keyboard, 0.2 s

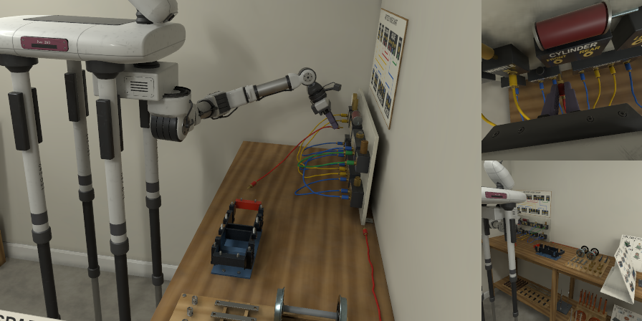R 394 519 1715, 56 82 -9, -18 1 -98, 12. Base. Camera 717, 1 37 93, 100 -4 0

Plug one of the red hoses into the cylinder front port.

> d5 s1 x12
